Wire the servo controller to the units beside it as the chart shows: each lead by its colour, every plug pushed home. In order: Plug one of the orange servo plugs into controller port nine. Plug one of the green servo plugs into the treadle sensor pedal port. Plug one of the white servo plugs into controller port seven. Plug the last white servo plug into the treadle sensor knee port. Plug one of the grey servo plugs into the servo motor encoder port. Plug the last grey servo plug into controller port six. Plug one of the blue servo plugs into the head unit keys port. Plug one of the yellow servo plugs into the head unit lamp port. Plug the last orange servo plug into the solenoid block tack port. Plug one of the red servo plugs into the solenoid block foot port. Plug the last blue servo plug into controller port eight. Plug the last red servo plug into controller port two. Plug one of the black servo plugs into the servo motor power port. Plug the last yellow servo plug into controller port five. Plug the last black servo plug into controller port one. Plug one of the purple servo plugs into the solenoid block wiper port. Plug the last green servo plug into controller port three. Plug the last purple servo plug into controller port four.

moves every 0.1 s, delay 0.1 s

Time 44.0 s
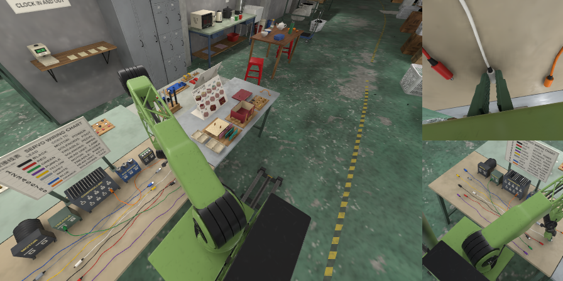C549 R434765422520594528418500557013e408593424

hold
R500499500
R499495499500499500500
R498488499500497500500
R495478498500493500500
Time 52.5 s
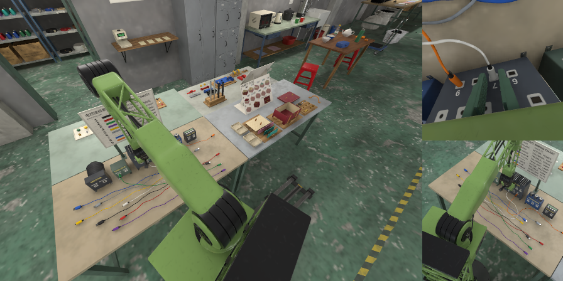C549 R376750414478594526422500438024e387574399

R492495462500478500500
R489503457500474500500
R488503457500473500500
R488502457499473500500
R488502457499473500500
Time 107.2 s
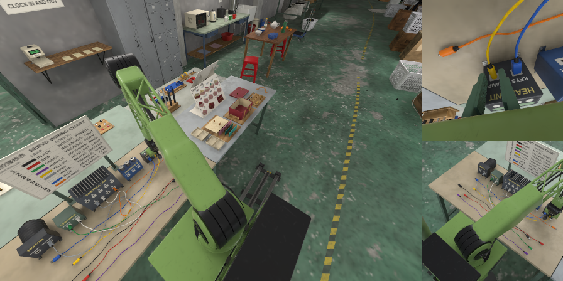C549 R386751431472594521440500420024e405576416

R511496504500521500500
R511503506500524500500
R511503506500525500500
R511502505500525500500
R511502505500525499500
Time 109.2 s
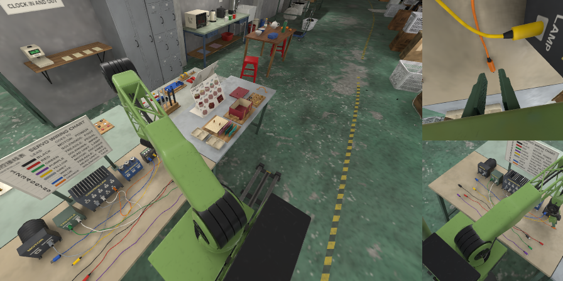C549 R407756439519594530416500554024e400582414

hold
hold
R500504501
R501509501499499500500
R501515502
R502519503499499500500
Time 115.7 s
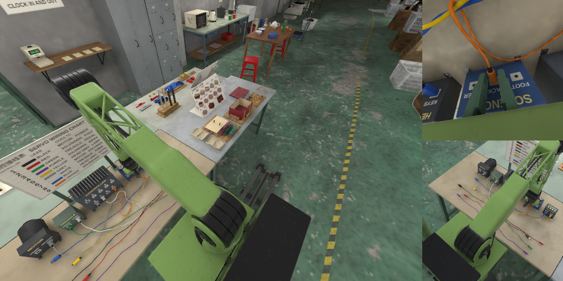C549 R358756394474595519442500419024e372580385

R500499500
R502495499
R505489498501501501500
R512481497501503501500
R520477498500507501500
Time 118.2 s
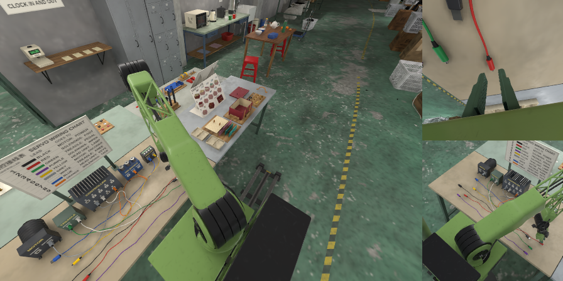C549 R444756410518594529416500554024e411588425

hold
hold
hold
R500504500
R500508500
R500515500500501500500
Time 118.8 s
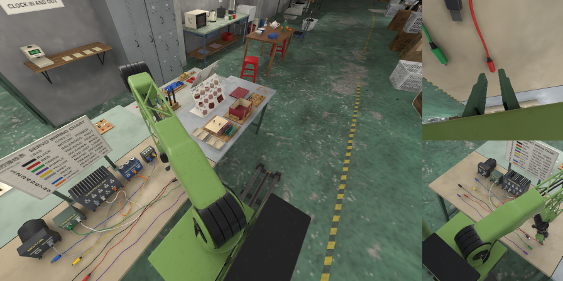C549 R445758410519594529416500554024e411590425

R501519501
R501517502
R501511502
R501505501
R501503501500500500476
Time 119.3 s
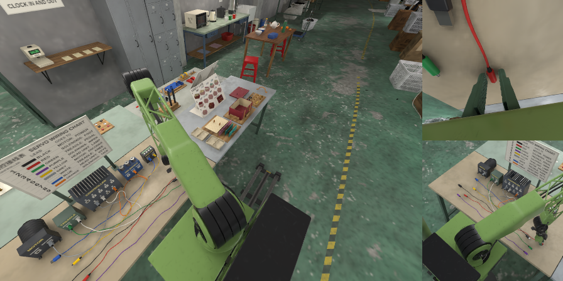C549 R445765410519594528416500554024e410597427

hold
hold
hold
hold
hold
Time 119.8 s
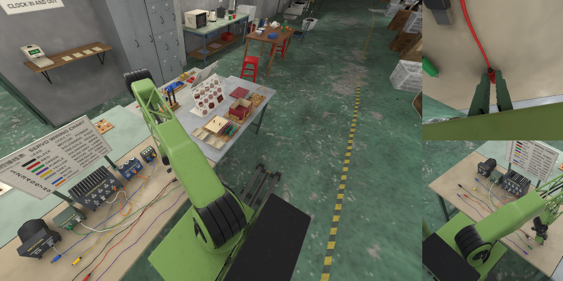C549 R445765411519594528416500554012e410598427

R500499500
R500494499500498500500
R498487498500496500500
R490478495500491500500
R480473491500485500500
R464481485500479500500
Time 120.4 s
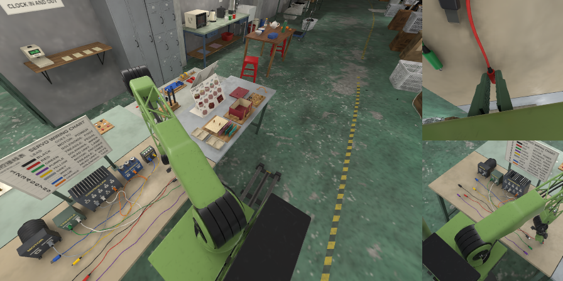C549 R442758409516594530411500546012e408589423

R450492481500475500500
R443497478500473500500
R442497477500472500500
R442497477500472501500
R442497478500473501500
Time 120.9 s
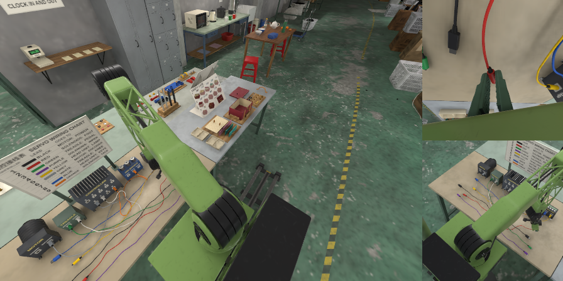C549 R414754398500594534400501498012e385585402

R443497478500473501500
R442497477499472500500
R442497477499472500500
R443497477500472501500
R443498478500473501500
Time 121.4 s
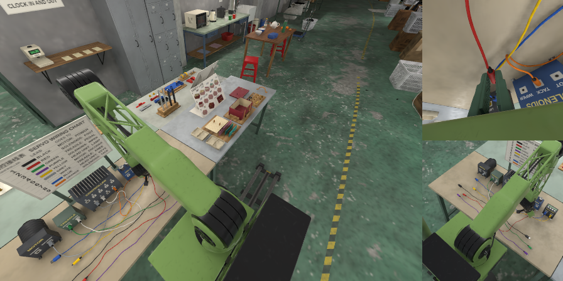C549 R386753387485594530411501454012e372581385

R444500481500474500500
R452506492499478500500
R462512505499484501500
R474510511499491501500
R484504510
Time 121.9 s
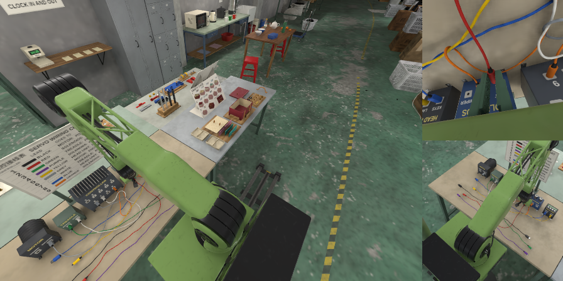C549 R358756381473594520440500420012e365581374

R493500505
hold
hold
hold
hold
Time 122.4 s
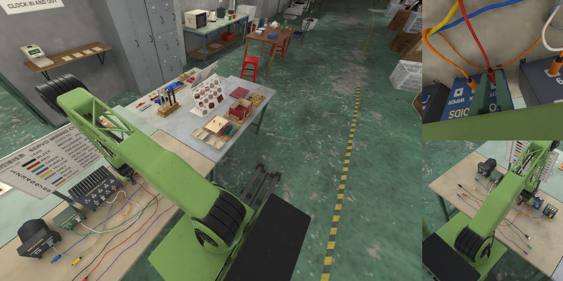C549 R355756383472594520441500419012e365581375

hold
R499501501
R499501503500499499500
R498501503
R497500503500500500500
R496500502
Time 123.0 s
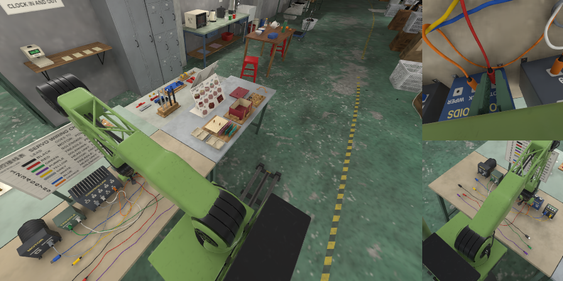C549 R354756384473594520442500419012e365581375

R496500503
R495500504
R494500504
R494500505
R493500505
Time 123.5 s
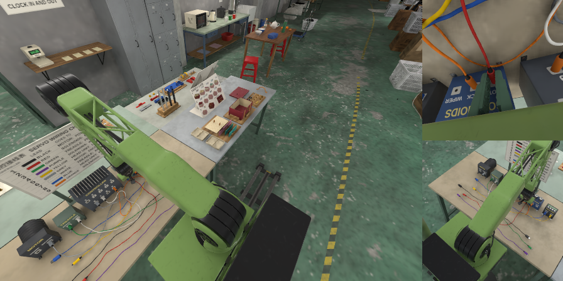C549 R353756384474595519442500419012e365581375

R492500506
R493500505
hold
hold
R497500503
R500500501501500502511
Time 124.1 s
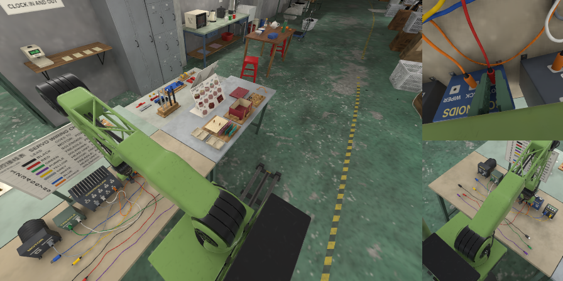C549 R352756385474595519442500419012e365581376

R500500500
hold
hold
R501499500
R502496499
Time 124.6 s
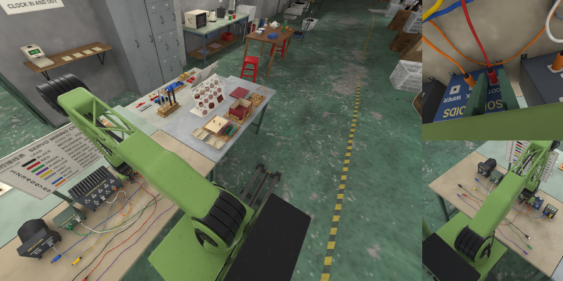C549 R352756385473594519442500419024e365581375

R503490497
R505482494501498500500
R506477491501494501500
R503485486500487500500
R498496483500481500500
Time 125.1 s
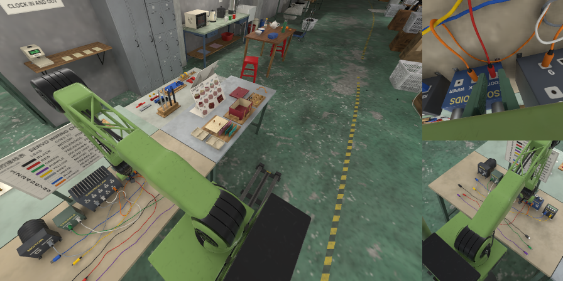C549 R354749383471594519445500416024e367574374

R495502481500478500500
R495502482500478500500
R495502485500481500500
R496502488499485500500
R498501492499490500500
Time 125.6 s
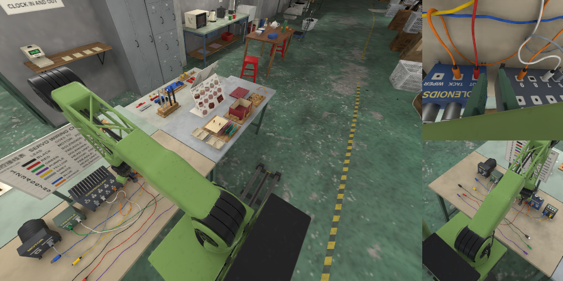C549 R352749373466594507482501402024e366574373

R499500495500494500500
R499501498500497500500
hold
hold
hold
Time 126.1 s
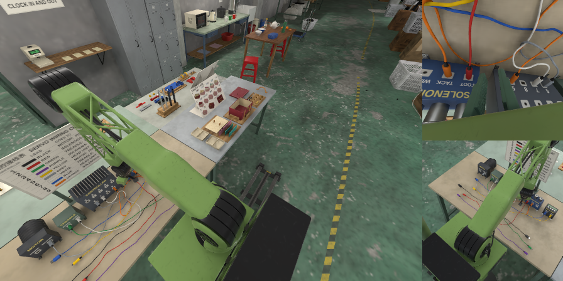C549 R351749371466594504490500400024e366574373

B500501501
B499507509
B499518524
B500531542
B500542555
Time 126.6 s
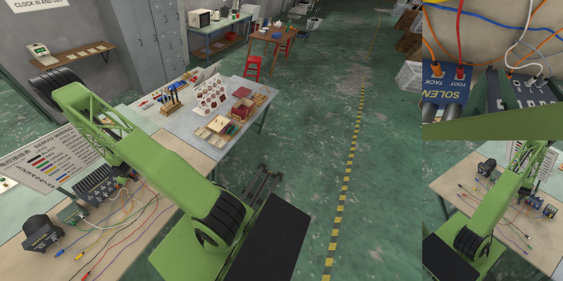C549 R351749371466594504490500400023e363574368

B501549563
B504551566
R500500500 B506548565
B507541557
B508532545
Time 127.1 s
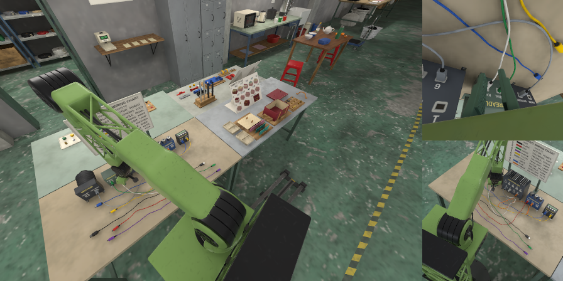C549 R352749371466594504490500401024e367574373

B506520529
B502508512
hold
hold
hold
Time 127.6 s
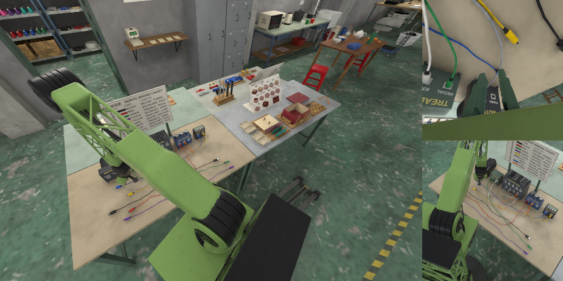C549 R351749371466594504490501401023e366574373

hold
hold
hold
R497500499500498500500
R493501499500494500500
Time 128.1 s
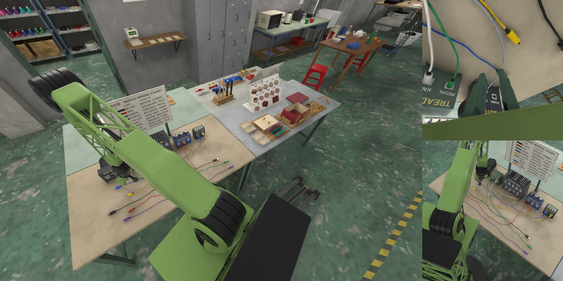C549 R351749371466594504490500400024e366574373

R487501499500489500500
R482502498500484500500
R476502497500480500500
R473503496499477500500
R475507497500478500500
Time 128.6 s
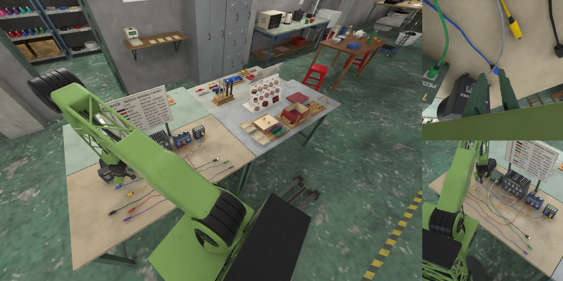C549 R342750369466594494518500402024e365575372

R479511498500482500500
R486514498500488500500
R494513499
R499508499
hold
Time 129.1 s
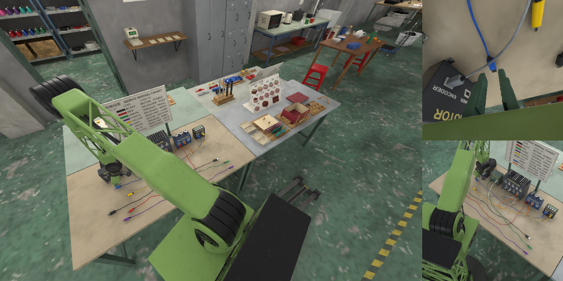C549 R334756368469594487540500409024e363581372

hold
R500500500499499500500
hold
R500500501500500500500
hold
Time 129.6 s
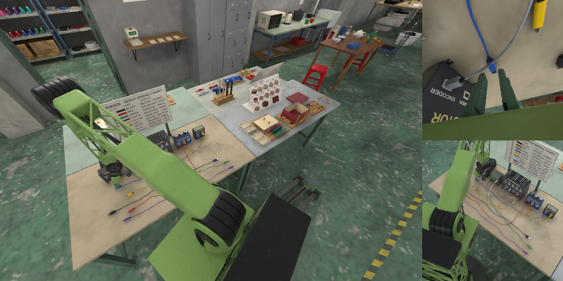C549 R334756368469594485541500409024e363581372

hold
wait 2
R500504500
R500509500500499500500
R499515500
R498519499500498500500
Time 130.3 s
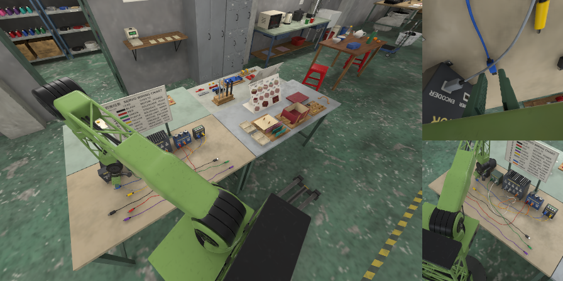C549 R334759368469594486542500409023e362585373

R497516499
R498511499
R499506499
hold
R499501500
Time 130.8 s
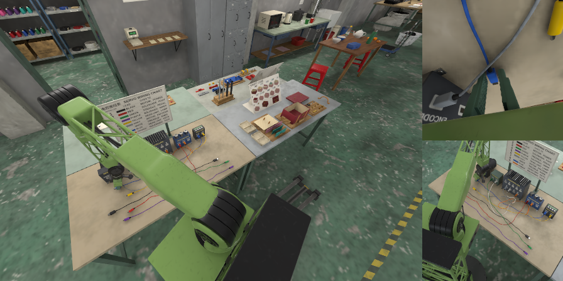C549 R333765368469594485543500410023e361590373

R499500500500500500477
hold
hold
hold
hold
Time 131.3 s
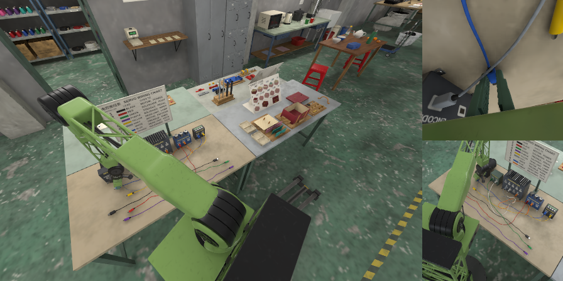C549 R333765368469594485543500410015e360590373

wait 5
R501500500
hold
hold
hold
R501494498
R502487494
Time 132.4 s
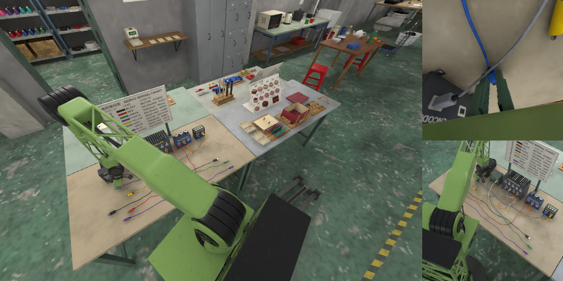C549 R333765368469594485543500410015e361590373

R506478487500502500500
R511471480500503500500
R516465477500505500500
R522464479500509500500
R531468494500516500500
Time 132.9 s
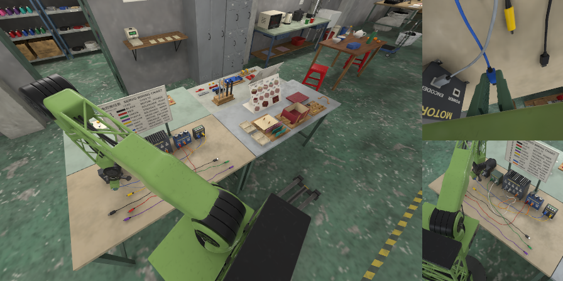C549 R339750359468594488537500407015e361577367

R540473511500523500500
R547481524499526500500
R550487532500526500500
R553495536500525499500
R555499538500524499500
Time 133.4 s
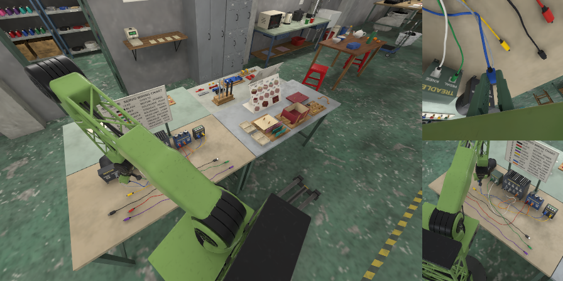C549 R365739371466594504489500401015e374565378

R556502539500523499500
R556503540500522500500
R553506542501522500500
R549508546501522499500
R541513550500523499500
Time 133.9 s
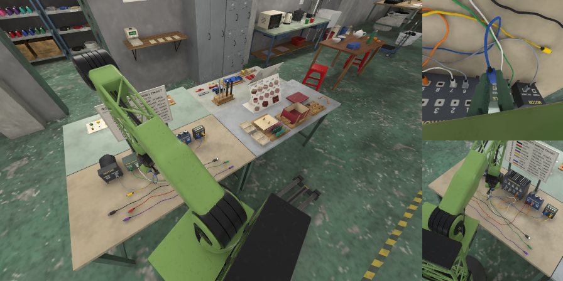C549 R394741394470594517449500414015e394570403

R534517555500523500500
R525521558500521500500
R517522557500520499500
R504522549501517499500
R492521539501513500500
